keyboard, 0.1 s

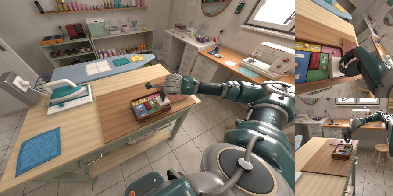R 95 457 407, 0 100 -1, 7 1 100, 6, tips 15 34 124, 24 56 126, 6 54 126, -11 43 56, -22 41 51. Base. Head -26 48. Camera 571, 0 75 66, 100 0 0

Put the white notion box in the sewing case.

> f1 x6
